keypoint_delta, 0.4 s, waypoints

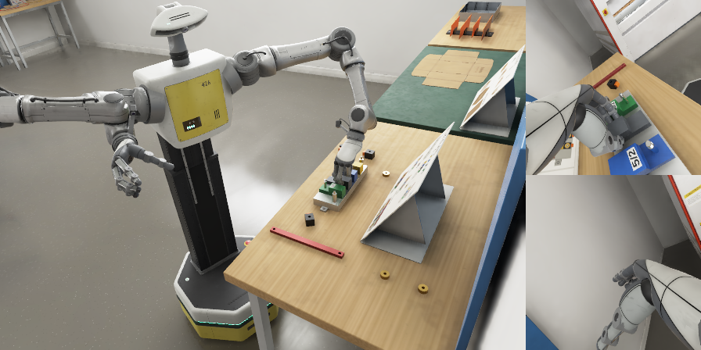R -321 501 761, 84 31 -45, -41 -17 -89, 104, tips 9 -10 133, 25 112 135, 7 113 135, -11 113 131. L 201 865 1166, -3 100 -1, 56 3 83, 28, tips 15 -27 134, 26 -71 135, 7 -71 135, -11 -47 60. Base. Camera 935, -6 57 82, 99 11 0

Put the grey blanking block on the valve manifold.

R500500500 L500500500504500506496500494t500503500i500496500m500495500r500501500 B500500500
